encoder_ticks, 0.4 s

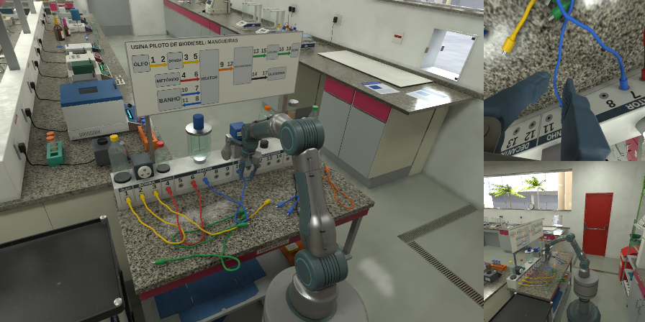R joints -3 25 96 5 51 34, 617 46 116, 13 8 -99, 55 82 14, 27. Torso joints 97. Base. Camera -457 469 962, 78 -30 -55, -33 -94 4
2017,2337,3136,2109,2629,2433,27,97,0,0,2048

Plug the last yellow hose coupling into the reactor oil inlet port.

2137,2322,3154,2129,2617,2421,27,97,0,0,2048
